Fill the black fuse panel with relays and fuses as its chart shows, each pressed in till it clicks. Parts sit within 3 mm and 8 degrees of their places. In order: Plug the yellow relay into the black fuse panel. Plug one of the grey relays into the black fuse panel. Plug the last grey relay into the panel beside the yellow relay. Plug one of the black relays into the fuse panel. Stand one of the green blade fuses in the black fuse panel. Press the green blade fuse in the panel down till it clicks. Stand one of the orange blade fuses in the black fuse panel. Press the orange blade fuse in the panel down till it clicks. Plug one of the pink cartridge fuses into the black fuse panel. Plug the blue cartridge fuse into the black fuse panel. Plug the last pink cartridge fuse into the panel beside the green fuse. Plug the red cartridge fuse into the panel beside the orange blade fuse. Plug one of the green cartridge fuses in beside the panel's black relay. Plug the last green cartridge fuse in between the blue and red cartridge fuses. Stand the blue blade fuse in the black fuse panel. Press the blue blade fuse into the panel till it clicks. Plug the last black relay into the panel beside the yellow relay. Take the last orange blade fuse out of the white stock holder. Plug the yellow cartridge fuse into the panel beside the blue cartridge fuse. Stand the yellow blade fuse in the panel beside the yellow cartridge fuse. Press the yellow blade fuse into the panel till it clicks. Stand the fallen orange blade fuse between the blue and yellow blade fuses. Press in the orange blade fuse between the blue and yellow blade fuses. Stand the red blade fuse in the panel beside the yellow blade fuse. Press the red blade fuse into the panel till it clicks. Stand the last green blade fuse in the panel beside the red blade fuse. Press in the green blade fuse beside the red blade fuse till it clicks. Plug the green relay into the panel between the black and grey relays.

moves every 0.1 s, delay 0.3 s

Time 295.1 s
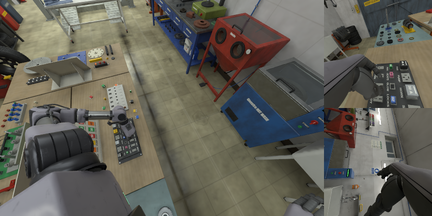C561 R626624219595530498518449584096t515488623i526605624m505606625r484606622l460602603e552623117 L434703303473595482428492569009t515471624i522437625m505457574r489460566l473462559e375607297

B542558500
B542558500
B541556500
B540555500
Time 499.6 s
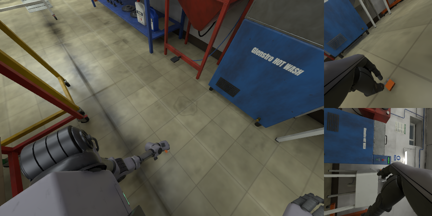C561 R626624217595530497519449584096t515488623i526605624m505606625r484606622l460602603e550623119 L508762290508600500405507470000t515465625i521442626m505456574r489460566l473463560e443654249

L500507500t500503501i500496501m500500501r500500501l500500501
hold
L499501500
Li500499501
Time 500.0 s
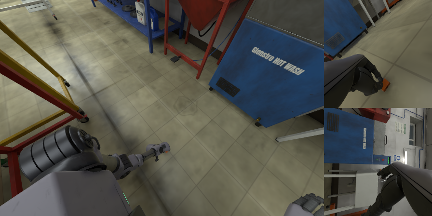C561 R627621215595530497519449584096t515488623i526605624m505606625r484606622l460602603e552620117 L511766286508600500405507471000t515459623i521449624m505456573r489460565l473463558e449652252

hold
hold
L500501500
L500503500
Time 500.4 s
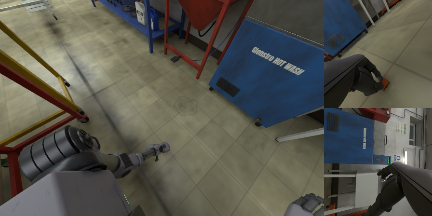C561 R627621215595530497519449584096t515488623i526605624m505606625r484606622l460602603e552620117 L511767287508600500405507471000t515462624i521445626m505456574r489460566l473462559e450652254

L500504500
L501503501
L500500500
hold
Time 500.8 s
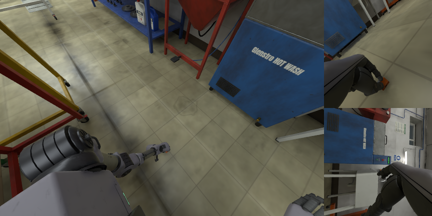C561 R627621215595530497519449584096t515488623i526605624m505606625r484606622l460602603e552620117 L511767286508600500405507471000t515462624i521445626m505456574r489460566l473462559e450652254

hold
Lt499501501
hold
hold
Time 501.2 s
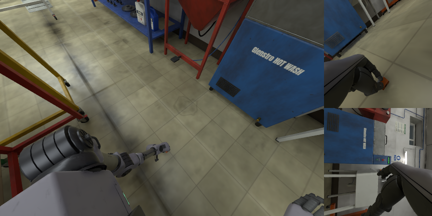C561 R627621215595530497519449584096t515488623i526605624m505606625r484606622l460602603e552620117 L511768287507600500405507471000t515462624i521445626m505456574r489460566l473462559e450652255

L501501500500500502500
L502502500500500507500t499502500
L503502500501500508500
L504501499501500505500
L500501499
L496501498
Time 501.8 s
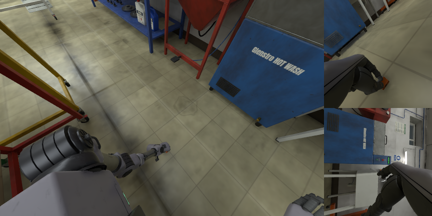C561 R627621215595530497519448584096t515488623i526605624m505606625r484606622l460602603e552620117 L511768287505600499405505471000t515461624i521445626m505456574r489460566l473462559e452652254

L492502495i500498500
L488502492
L484502489t500499500
L480502486t501499500
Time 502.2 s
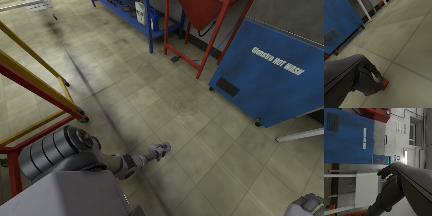C561 R627621215595530497519448584096t515488623i526605624m505606625r484606622l460602603e552620117 L511768287499600500404499471000t514463624i521446626m505456574r489460566l473462559e454652252

L477503484
L476502484
L478501486i500501500
L480501487
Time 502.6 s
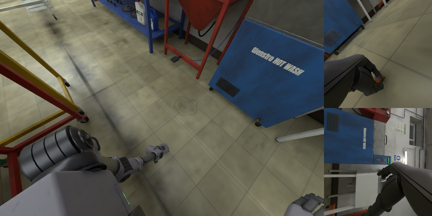C561 R627621215595530497519448584096t515488623i526605624m505606625r484606622l460602603e551620117 L507768284499600500404499470000t514463625i521444625m505456574r489460566l473462559e449652248

L482502488
L483503490
L486503491
L491503494
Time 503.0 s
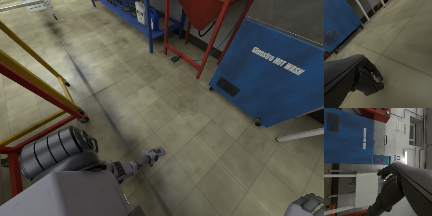C561 R627621215595530497519449584096t515488623i526605624m505606625r484606622l460602603e552620117 L496769277499600500404499471000t515462625i521445625m505456574r489460566l473462559e442651243

L495503496
hold
hold
hold
